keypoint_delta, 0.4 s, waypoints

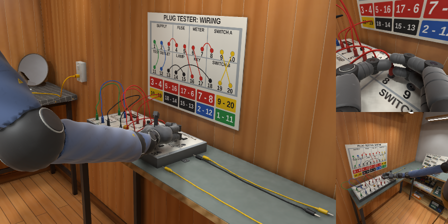R 2 470 1287, 27 16 95, 96 2 -28, 0, tips 0 -13 159, 15 5 160, -15 12 161. Base. Camera 546, 0 30 95, 100 -1 0

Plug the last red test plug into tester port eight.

R499512499501500500501500500t500510493i500493495m500490495 B500500500
